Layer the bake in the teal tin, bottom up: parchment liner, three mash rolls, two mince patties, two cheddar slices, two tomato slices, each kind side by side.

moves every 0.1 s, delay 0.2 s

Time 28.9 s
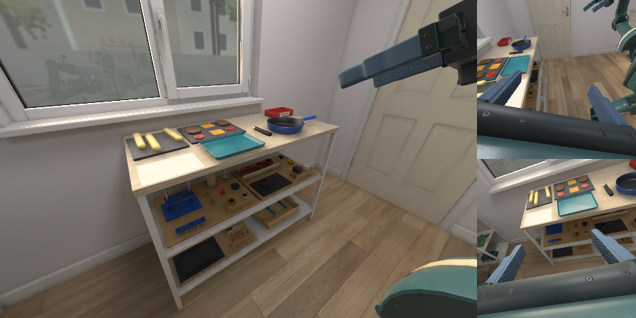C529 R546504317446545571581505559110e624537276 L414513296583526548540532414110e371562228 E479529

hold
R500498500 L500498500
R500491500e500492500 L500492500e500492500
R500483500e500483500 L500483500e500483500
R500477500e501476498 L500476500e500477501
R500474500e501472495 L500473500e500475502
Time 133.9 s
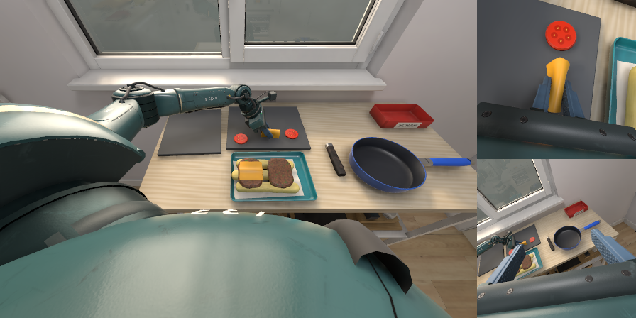C552 R601495249523545586596505472110e616528162 L532621376557582499498501400015e440560336 E531552

hold
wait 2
L500490498
L500479494
L501465488
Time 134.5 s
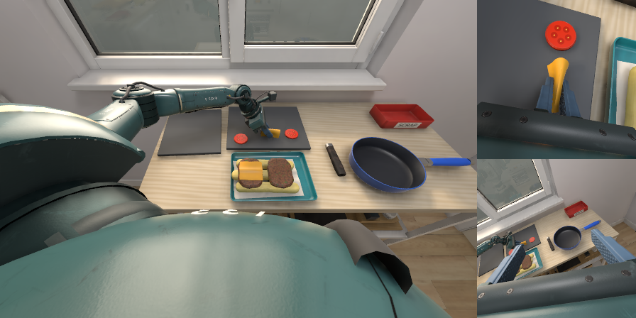C552 R601495249523545586596505472110e616528162 L532622376557582499498501400012e440560336 E531552

L501459480
L502463468
L502474455499500501500
L503485446
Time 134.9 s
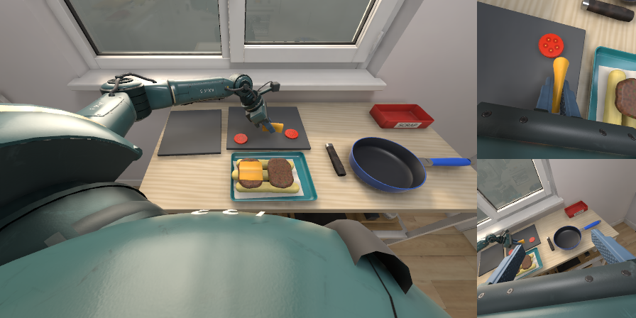C552 R601495249523545586596505472110e616528162 L533609372557582500499501400012e435555337 E531552

L503493444499499500500
L503498443
L503500445
L502503452499500500500
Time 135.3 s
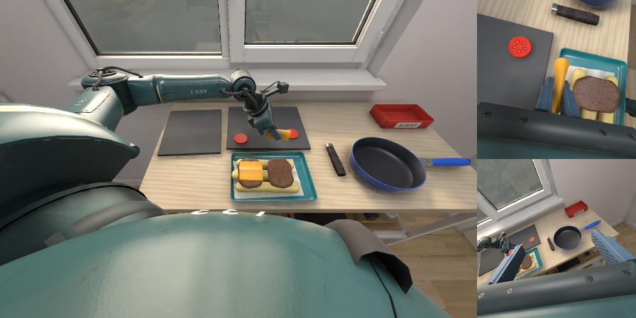C552 R601495249523545586596505472110e616528162 L534601351557582500499501400012e429552336 E531552

L502506462
L501510475e503504500
L501513487
L501509495
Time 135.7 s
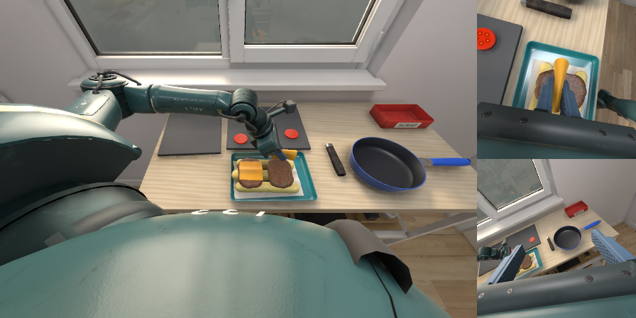C552 R601495249523545586596505472110e616528162 L535603331557582500500500400012e429554335 E531552

hold
hold
hold
L499505501
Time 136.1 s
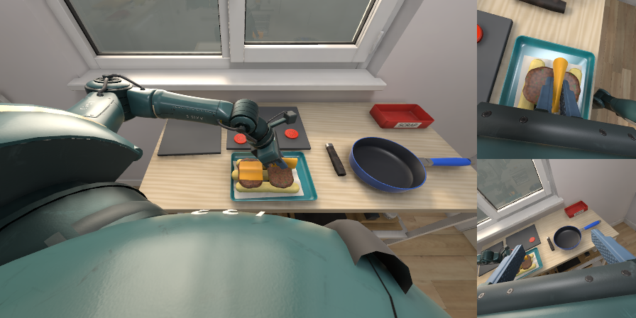C552 R601495249523545586596505472110e616528162 L535606328557582500500500400012e430555335 E531552

L499510501
L499513501500499500500
L500510500
L500506500
L500502500500500499540
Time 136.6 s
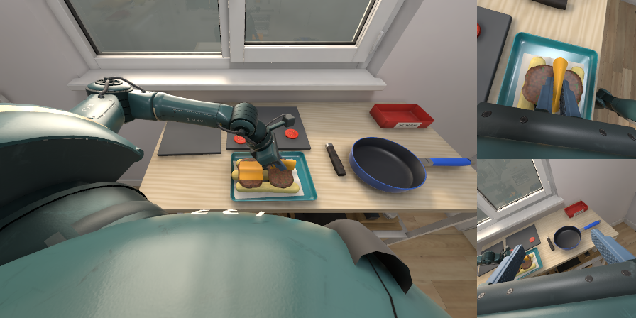C552 R601495249523545586596505472110e616528162 L535609328557582500500500400012e429556335 E531552

L500501500500500499540
L500500500500500500540
L500500500500500500540
L501500500500500500540
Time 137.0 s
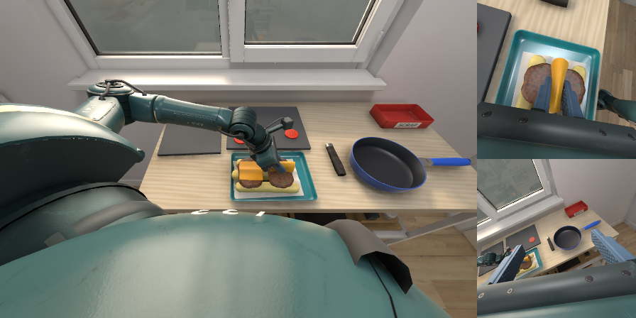C552 R601495249523545586596505472110e616528162 L535611328557582500501500400022e429557334 E531552

L500500500500500500538
hold
hold
hold
